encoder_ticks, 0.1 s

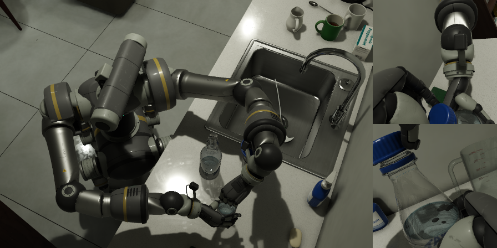R joints 128 6 -92 80 -109 23 -84, 723 264 1013, -23 85 -47, 97 26 0, 45, tips 12 12 105, 17 75 108, 3 65 106, -11 70 102, -23 75 92. L joints -24 131 81 70 133 -86 -49, 723 250 1127, 0 0 -100, -26 97 0, 17, tips 13 -18 104, 13 -58 105, 5 -37 61, -8 -34 54, -18 -33 49. Torso joints 109. Camera 1069 -4 2229, -49 16 -86, 32 95 0
3503,2121,1004,2956,803,2304,1093,45,12,12,105,17,75,108,3,65,106,-11,70,102,-23,75,92,1770,3540,2971,2841,3558,1070,1486,17,13,-18,104,13,-58,105,5,-37,61,-8,-34,54,-18,-33,49,109

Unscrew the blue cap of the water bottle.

3502,2118,1003,2955,800,2305,1094,31,16,58,90,17,55,107,4,53,103,-11,75,102,-23,76,92,1770,3540,2971,2840,3558,1070,1486,1,14,-36,100,14,-44,101,5,-37,58,-8,-34,52,-18,-33,48,109
